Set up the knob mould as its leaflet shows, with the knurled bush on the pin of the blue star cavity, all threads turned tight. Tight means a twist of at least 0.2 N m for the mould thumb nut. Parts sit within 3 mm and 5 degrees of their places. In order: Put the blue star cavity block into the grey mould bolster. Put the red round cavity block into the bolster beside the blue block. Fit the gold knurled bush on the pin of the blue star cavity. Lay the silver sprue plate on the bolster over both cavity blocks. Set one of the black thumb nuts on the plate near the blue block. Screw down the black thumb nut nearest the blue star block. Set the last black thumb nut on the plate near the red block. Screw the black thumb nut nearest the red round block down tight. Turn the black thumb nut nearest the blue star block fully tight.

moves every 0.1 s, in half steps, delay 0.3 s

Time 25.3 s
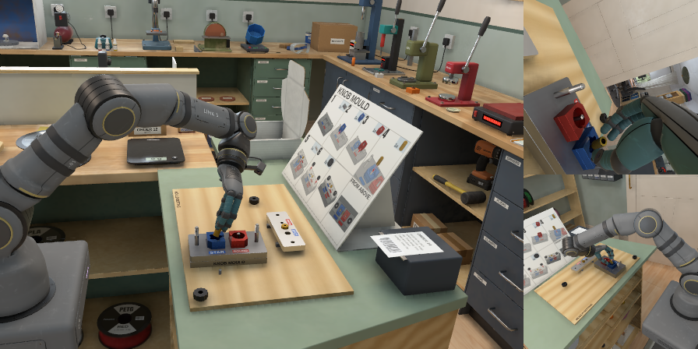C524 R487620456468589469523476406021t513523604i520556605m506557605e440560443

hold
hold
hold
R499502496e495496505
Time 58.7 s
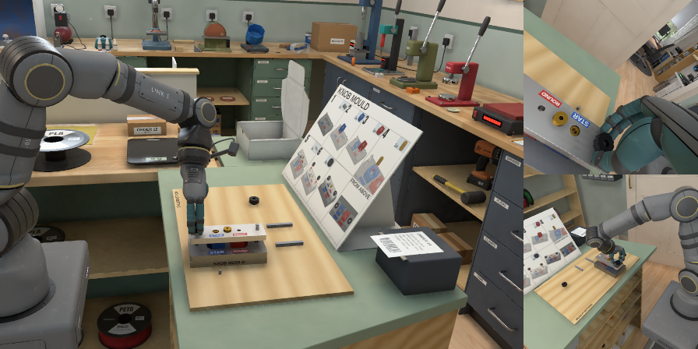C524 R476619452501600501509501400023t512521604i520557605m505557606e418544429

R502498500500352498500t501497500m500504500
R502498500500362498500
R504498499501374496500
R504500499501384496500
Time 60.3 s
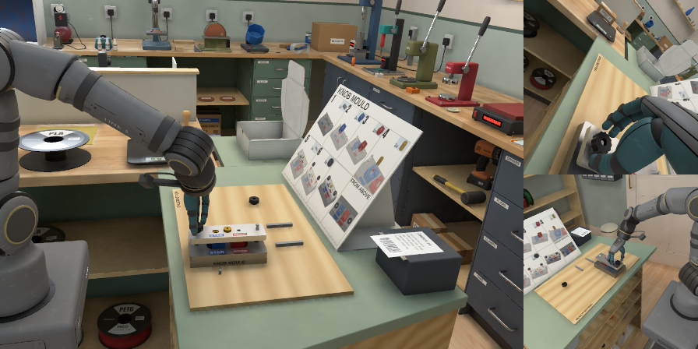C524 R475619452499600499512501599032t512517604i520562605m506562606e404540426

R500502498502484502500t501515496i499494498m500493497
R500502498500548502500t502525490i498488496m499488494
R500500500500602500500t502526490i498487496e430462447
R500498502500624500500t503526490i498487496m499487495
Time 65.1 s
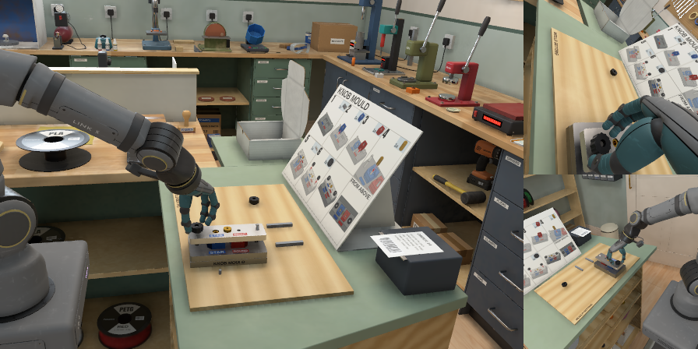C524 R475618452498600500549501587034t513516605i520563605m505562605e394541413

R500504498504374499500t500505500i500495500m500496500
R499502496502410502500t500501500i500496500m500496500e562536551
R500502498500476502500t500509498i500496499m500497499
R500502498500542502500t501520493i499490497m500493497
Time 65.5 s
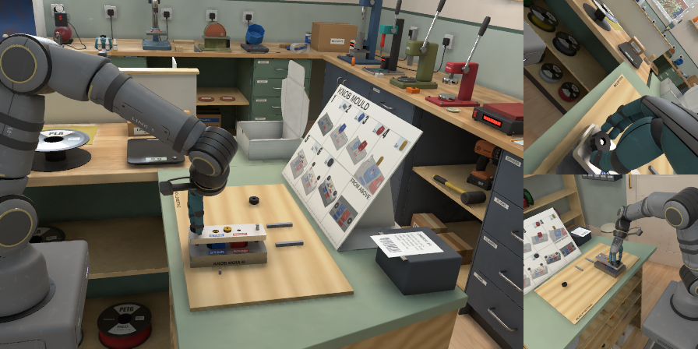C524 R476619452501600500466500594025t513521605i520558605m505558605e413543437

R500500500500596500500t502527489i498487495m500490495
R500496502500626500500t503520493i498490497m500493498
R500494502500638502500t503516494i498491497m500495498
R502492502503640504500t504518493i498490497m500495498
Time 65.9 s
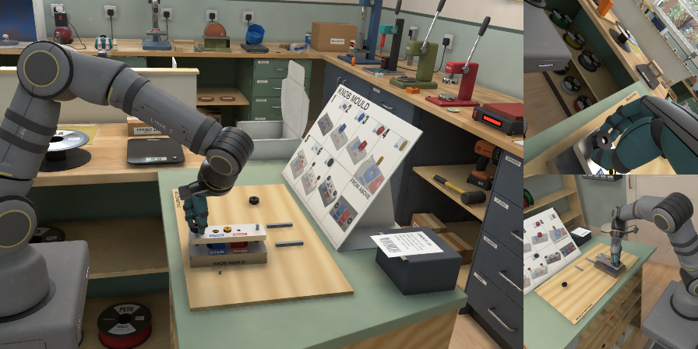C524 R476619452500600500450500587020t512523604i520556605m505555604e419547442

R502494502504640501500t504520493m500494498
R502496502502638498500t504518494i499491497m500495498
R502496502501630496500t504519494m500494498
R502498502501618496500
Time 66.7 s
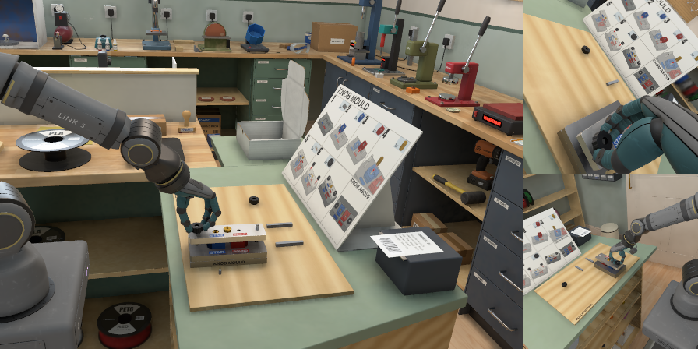C524 R475620451499600500586501551019t511524604i520556605m505555604e387541414

R505494503500630500500
R504494501498640500500
R504496501498646498500
R504498501498646498500
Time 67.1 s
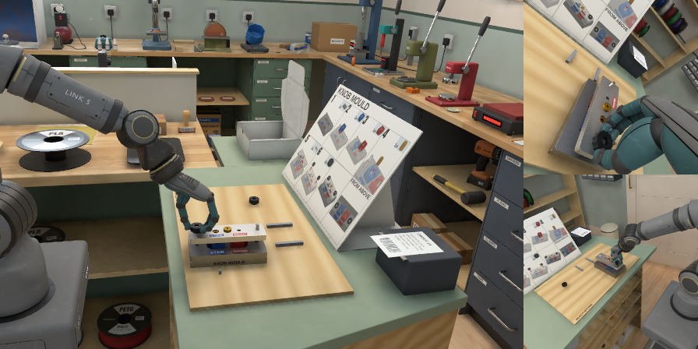C524 R475620451498600501599502488019t511524604i520556605m505555604e382541428

R504498501500648498500t505521493i498488497m500493498
R504498499498634498500
R504498499498616500500i498489497
R504498499498564500500t503510498i499495499m500496499
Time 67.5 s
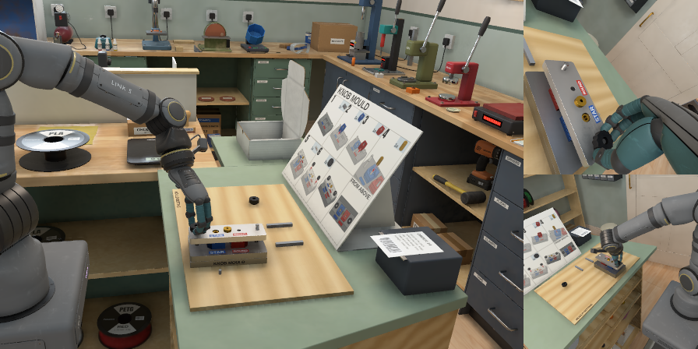C524 R475620452499600502547502412019t512524604i520556605m504555604e400540430

R504500497498502500500t500499500i500500499m500500499
R504496497500438500500t500499500i500501500m500501500
R504494497500396500500t500499500i500502500m500502500
R504490497500374498500t500498500i500502500m500502500
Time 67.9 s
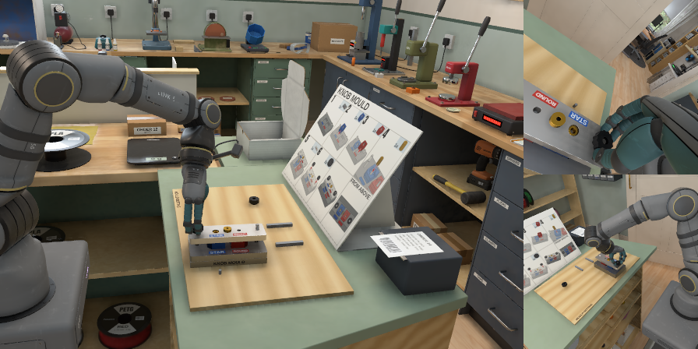C524 R475619452500600501490501400020t512524604i520556605m504555605e422545427

R502492500500366498500t500497500i500503500m500503500
R502494500498362498500t500494499i500504500m500505500
R504496499500362498500t501495500m501504501
R504498499499366496500t501497500
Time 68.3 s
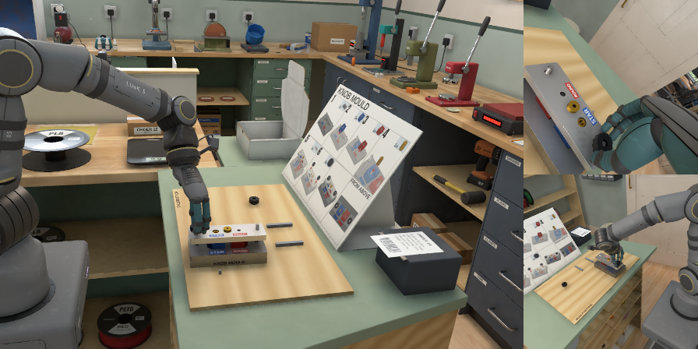C524 R476619452500600502548502412025t512521605i520558605m504557604e407541429

R504498497501374496500i500501500m501501500
R504500497501382496500m500501500
R504500497499386496500m500501500
R504500497499388496500
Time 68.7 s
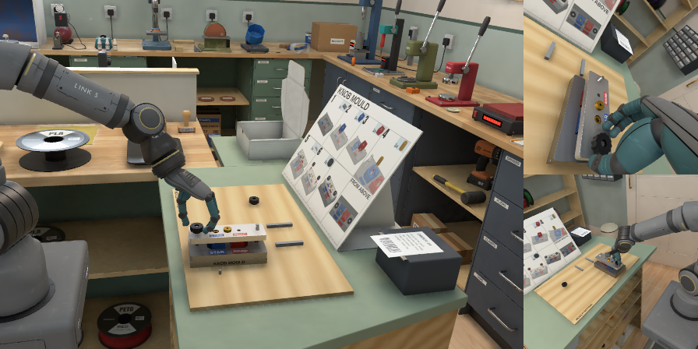C524 R475619452499600501597502474034t513516604i520562605m505562605e383541432

R504500497500388498500
R506498499500384500500
R506498499498378500500
R504502499500372498500
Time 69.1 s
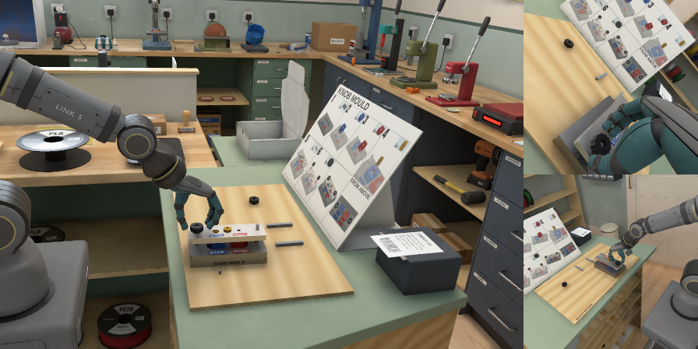C524 R475619452500600501594500534034t513516604i520562605m505563605e383541419

R502504500502366498500t500505500i500495500m500495500
R502504500501364496500
R502502500503370495500t500505500i500495500m500495500
R500502498504386497500t500504500i500495500m500495500
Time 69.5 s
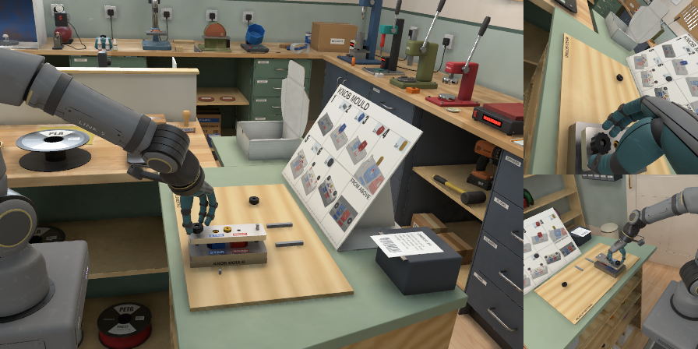C524 R475619452498600500549501587034t513516604i520562605m505563605e396540415

R500504498502428502500t500504500
R498504498500490502500t500504499i500498499m500498499
R500500498500552502500t501515495i499492497m500494497
R500496500500598500500t502525490i498487496m500490495
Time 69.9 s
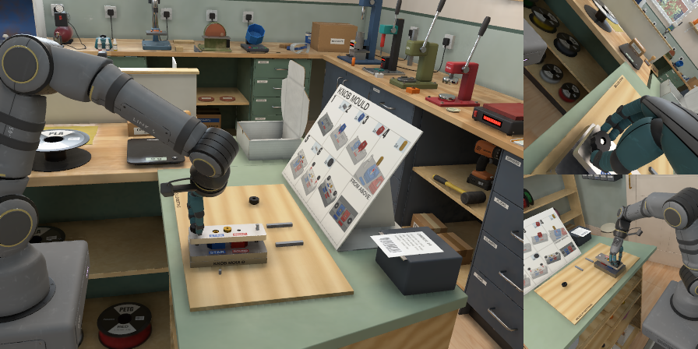C524 R476619452501600501467500595023t513521604i520557605m505556605e414544438

R502496500500624502500t504527489i498486496m499488495
R500496500500634502500t504527489i498486495
R502494500502634502500i497485495m499488495
R502496502502628498500t505524491i497486496m500489496
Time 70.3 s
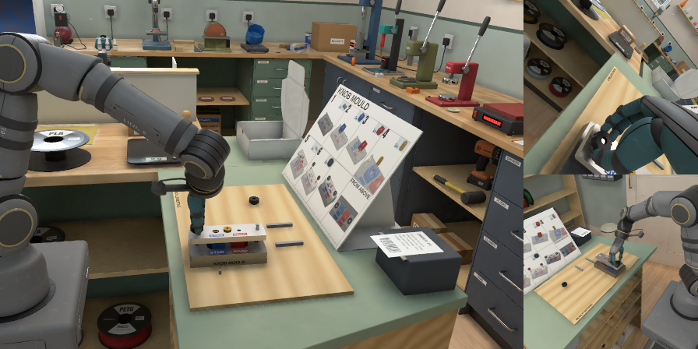C524 R476619452500600500497500600019t512524604i520555605m505554604e411542434

R502498502501624496500t505521493i498488497m501491497
R502498502501616496500t505519494i499490497m501493497
R502498502502610498500t504516496i499492498m500495498
R502498502502608500500t504510498i499495499m500497499
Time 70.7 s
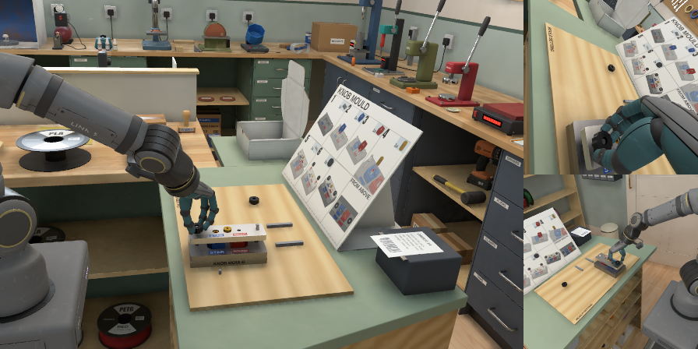C524 R475620452498600500569501572018t511524604i520555605m504553604e393541412

R502498502500610500500t504508498i499496499m500499499
R502496502500614500500t504506499i499497499m500499500
R502496502498624500500t504505499i499498499m500499500
R504496501498632500500t504507498i499496499m500498499
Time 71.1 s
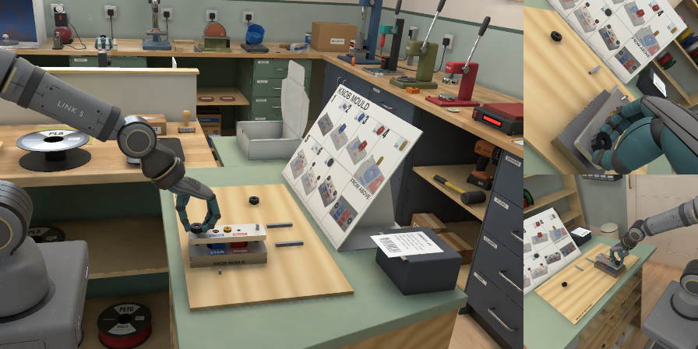C524 R475619451499600501599501514020t511522604i520555605m505554605e383541421

R504498501498638500500t504510497i499494498m500496498
R504500499500638500500t504512497i499493498m500494498
R504500499500638500500t504516495i499491497m500493497
R502500500498634500500t504520494i499490497m500491497e661530469
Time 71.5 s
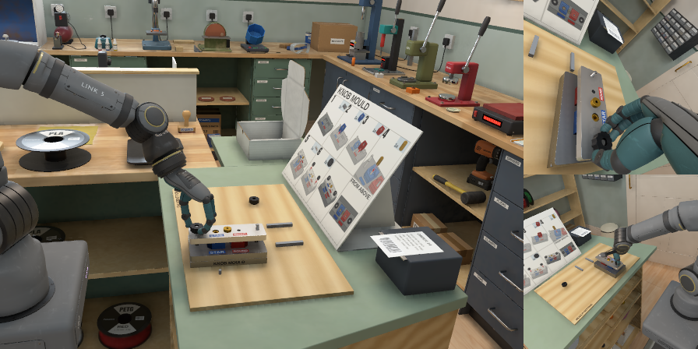C524 R475619452499600501582502443021t512522604i520556605m505555605e386541432

R502500502498618500500t504520493i499489497
R504500501496596503500t504521493m500491497
R504500499498560502500t504519494
R504500499t504517495i498490497
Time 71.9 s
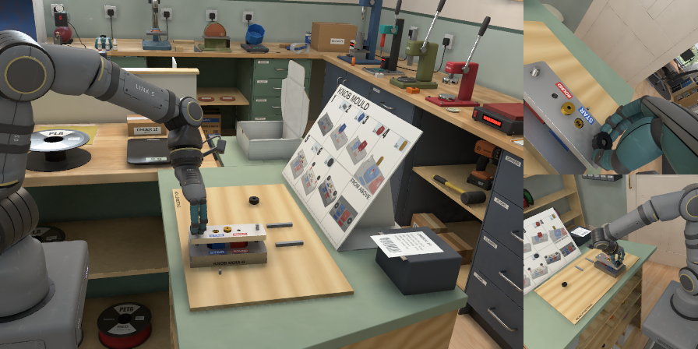C524 R475619452500600502516502401019t512523604i520555605m505554605e412542427

Rt505515495i498491497m500492497
Rt505514496i498492498m500493498
Rt505512497
Rt503509498i499495499m500496499
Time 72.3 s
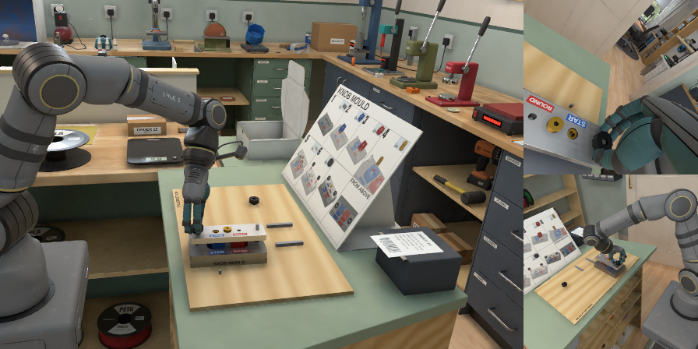C524 R475619452500600501482501402019t512524604i521555605m505555605e424546427

R504498499t500503499i500498499m500499499
Rt499500500i501500500m500501500
Rt500499500i500501500m500501500
Rt500498500i500502500m500502500
Rt500497500i500502500m500502500
Rt500494500i500505500m500506500
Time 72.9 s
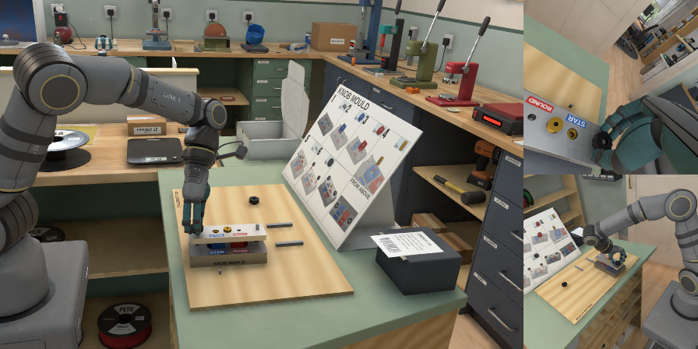C524 R475619452500600501481501402021t513523604i521556605m505556605e424546427

hold
Ri499503500
Rm500501500
R500496498
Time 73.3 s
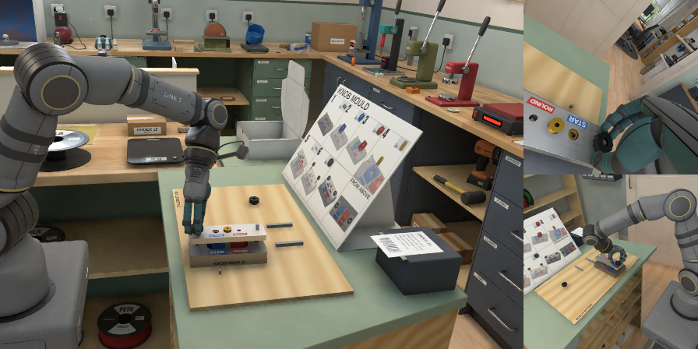C524 R476619452500600501481501402030t512518604i521560606m505561606e424546427

R500480498
R502464500
R505462505500494500500
R510474516500484500500
R521486541500464500500
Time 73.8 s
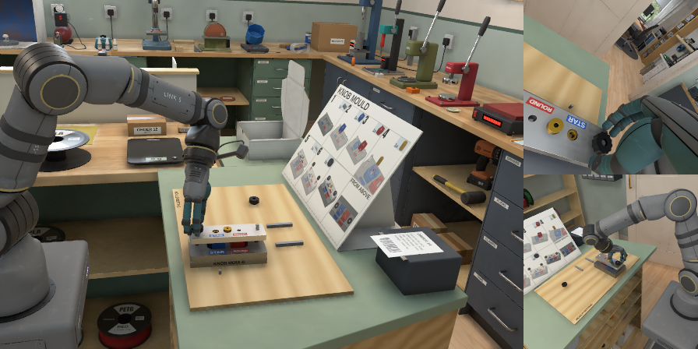C524 R475618452500600501481501402034t512516604i520562606m505563606e423546427

R530494565500444500500
R543498591500422498500
R551500606500410498500e535520521
R554500613500402498500e535524521
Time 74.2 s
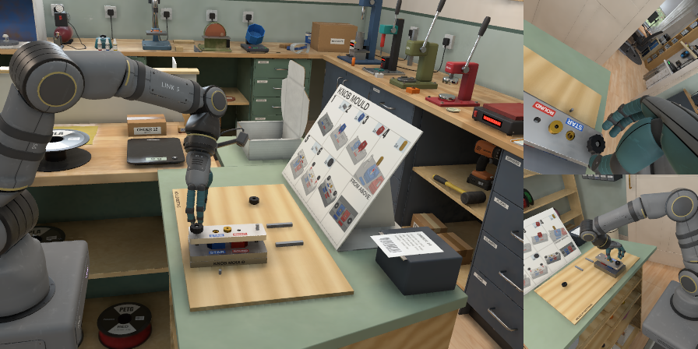C524 R477613455500600501490501401034t512516604i520562606m505563606e423546428

R555500615500400498500e535524521
R555504617500398498500
R555512617500398498500
R555528617502398500500
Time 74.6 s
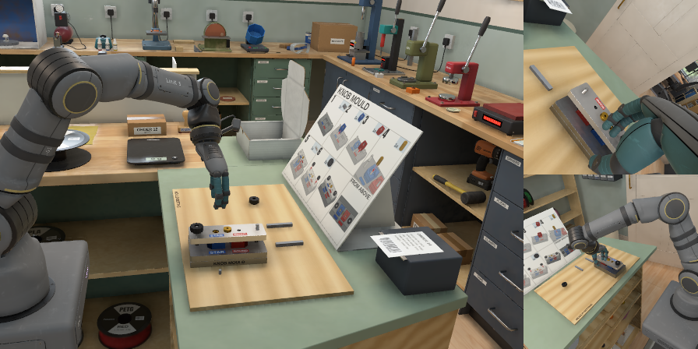C524 R484613469499600500532500405034t512516604i520562606m505563606e428549432

R555544615502400500500
R551556610502404500500
R547560599502414498500e550550512
R536550576502434498500
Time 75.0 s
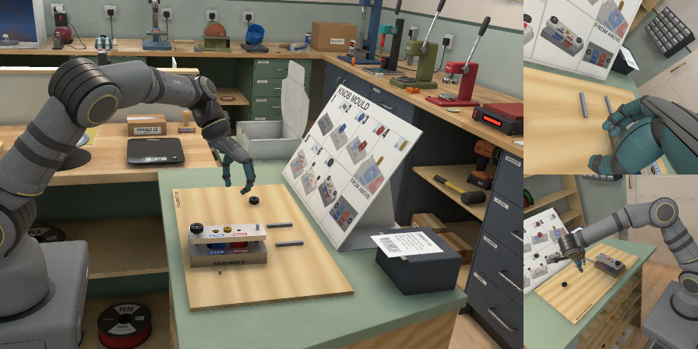C524 R493614490500600499580500440034t512516604i520562606m505563606e434554436

R525534550504454497500
R514518526
R506506509502490500500
R502502502
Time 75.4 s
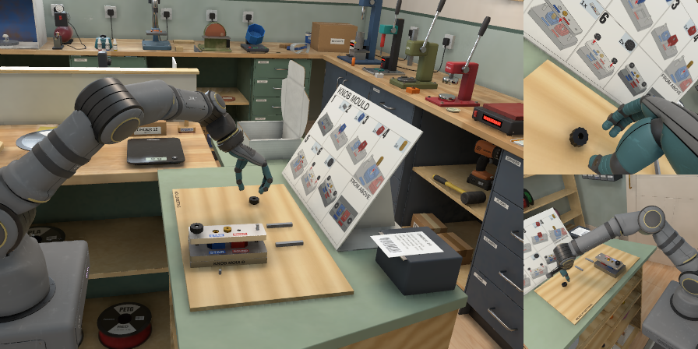C524 R502625510500600499600500495034t512516604i520562606m505563606e442562439

hold
hold
hold
hold
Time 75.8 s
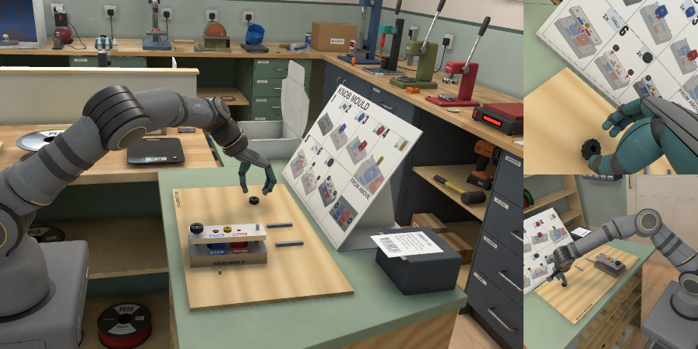C524 R504627513500600500600500506034t512516604i520562606m505563606e444564440

hold
R499498496
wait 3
R498512498
R496524499502498500500t501503500i500496500m500497500
R496532499t501505500i500494500m500494500
R500530498i500494500
